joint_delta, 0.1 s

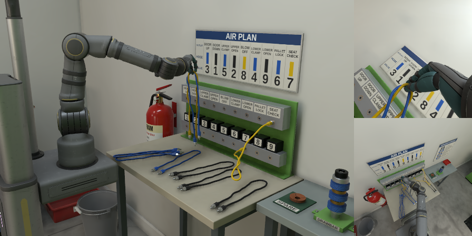R joints -70 0 -104 111 -78 -58 66, 533 -90 1222, 72 30 -63, 58 24 78, 0, tips 13 33 106, 19 44 106, 3 44 106. Torso joints 554. Base. Camera -355 -1158 1426, 58 77 -28, 80 -60 0

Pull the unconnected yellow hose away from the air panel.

R353296455458376660442500t508550466i495468479m502482489 B500500500
